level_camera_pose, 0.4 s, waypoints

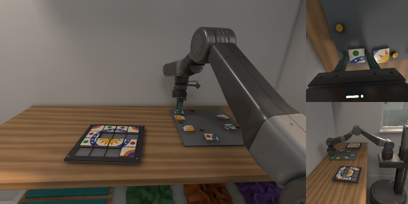R 156 359 868, 1 100 -1, 0 -1 -100, 57. Base. Camera 387, 1 34 94, 100 -3 0
R539590467501600499500499400057 B500500500

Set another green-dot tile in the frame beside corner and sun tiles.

R539590467500600500500500400038
